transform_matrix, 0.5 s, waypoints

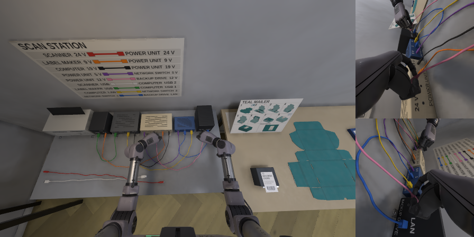R 466 -182 78, 60 3 -80, 16 97 16, 1, tips 17 34 109, 22 55 109, 5 45 62, -12 44 55, -28 41 50. L 456 162 79, 60 1 -80, -24 96 -16, 0, tips 17 -36 109, 22 -56 109, 5 -45 62, -12 -44 55, -28 -40 50. Base. Head 0 66. Camera 219 0 934, 41 0 -91, 0 -100 0
right matrix: -0.787 0.158 0.596 0.466 0.221 0.975 0.034 -0.182 -0.576 0.159 -0.802 0.078; gripper: 0.001; thumb: 0.017 0.034 0.109; index: 0.022 0.055 0.109; middle: 0.005 0.045 0.062; ring: -0.012 0.044 0.055; little: -0.028 0.041 0.050
left matrix: -0.766 -0.237 0.598 0.456 -0.287 0.958 0.013 0.162 -0.576 -0.162 -0.802 0.079; gripper: 0.000; thumb: 0.017 -0.036 0.109; index: 0.022 -0.056 0.109; middle: 0.005 -0.045 0.062; ring: -0.012 -0.044 0.055; little: -0.028 -0.040 0.050
base: 0.000 0.000 0.000
head: -0.002 1.152

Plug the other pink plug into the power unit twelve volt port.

right matrix: -0.787 0.158 0.596 0.466 0.221 0.975 0.034 -0.183 -0.576 0.159 -0.802 0.078; gripper: 0.000; thumb: 0.019 0.046 0.103; index: 0.021 0.043 0.101; ring: -0.012 0.044 0.056
left thumb: 0.020 -0.047 0.104; index: 0.021 -0.045 0.102; middle: 0.005 -0.045 0.063; ring: -0.012 -0.043 0.055
